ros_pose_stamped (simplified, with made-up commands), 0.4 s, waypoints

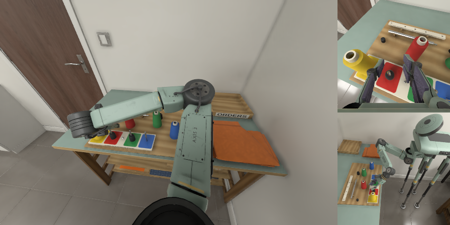R 621 339 888, 67 22 -71, 32 -95 0, 48. Base. Camera 241 8 1311, 76 7 -64, 9 -100 0
pose: {position: {x: 0.6213, y: 0.3393, z: 0.8884}, orientation: {x: -0.913, y: -0.150, z: -0.374, w: 0.059}}
gripper: {position: 0.0481}
base: {forward: 0.0000, left: 0.0000, turn_left: 0.000}

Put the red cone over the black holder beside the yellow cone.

pose: {position: {x: 0.6862, y: 0.3046, z: 0.9447}, orientation: {x: -0.870, y: -0.293, z: -0.375, w: 0.125}}
gripper: {position: 0.0657}
base: {forward: -0.0001, left: 0.0000, turn_left: 0.000}
